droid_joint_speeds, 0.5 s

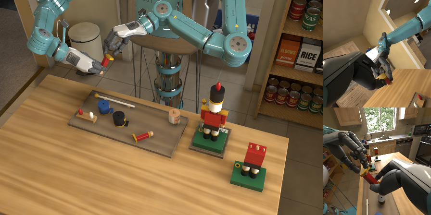R joints 66 29 -59 69 116 -82 -13, 446 -76 1169, -65 31 -69, 46 89 -3, 4, tips 16 33 124, 16 59 125, 6 45 63. L joints 63 27 -78 132 3 -71 76, 411 -53 1218, 43 -42 -80, -73 37 -58, 16, tips 15 -25 124, 16 -68 125, 6 -44 74. Torso joints 481. Base. Camera 1231 488 1972, -62 -27 -73, -39 92 -1

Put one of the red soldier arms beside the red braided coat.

[0.00, 0.00, 0.00, 0.00, 0.00, 0.00, 0.00, 1.00, 0.000, 0.000, 0.000, 0.000, 0.000, 0.000, 0.000, 0.000, 0.000, -0.08, -0.06, -0.04, -0.15, -0.11, 0.08, 0.02, 0.83, 0.000, 0.000, 0.000, 0.000, 0.000, 0.000, 0.000, 0.000, 0.000, 0.000, 0.000, 0.000, 0.000]
